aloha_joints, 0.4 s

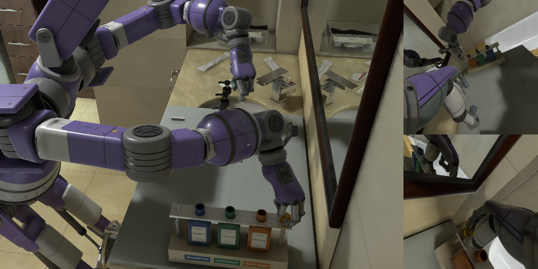R joints 124 16 -105 63 65 -90 106, 668 -156 181, 1 -1 -100, 53 -85 1, 21, tips 14 28 125, 24 64 125, 6 64 125, -10 43 56. L joints 130 60 -92 95 118 -68 -37, 519 204 277, 0 1 -100, -35 94 1, 32, tips 16 -15 109, 16 -79 109, 6 -44 74, -10 -40 66. Torso joints 410. Base. Camera 570 -843 921, -12 79 -60, 99 15 0
[2.267, 1.041, -1.605, 1.651, 2.064, -1.185, -0.650, 0.33, 0.016, -0.015, 0.109, 0.016, -0.079, 0.109, 0.006, -0.044, 0.074, -0.010, -0.040, 0.066, 2.161, 0.288, -1.841, 1.102, 1.132, -1.572, 1.852, 0.22, 0.014, 0.028, 0.125, 0.024, 0.064, 0.125, 0.006, 0.064, 0.125, -0.010, 0.043, 0.056, 0.410, 0.000, 0.000, 0.000]

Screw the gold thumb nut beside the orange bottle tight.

[2.261, 1.041, -1.608, 1.650, 2.063, -1.181, -0.653, 0.34, 0.016, -0.015, 0.109, 0.015, -0.079, 0.109, 0.006, -0.044, 0.074, -0.010, -0.040, 0.065, 2.185, 0.487, -1.850, 1.361, 1.073, -1.267, 1.474, 0.35, 0.014, 0.022, 0.124, 0.024, 0.071, 0.125, 0.006, 0.071, 0.125, -0.010, 0.042, 0.059, 0.412, 0.000, 0.000, 0.000]
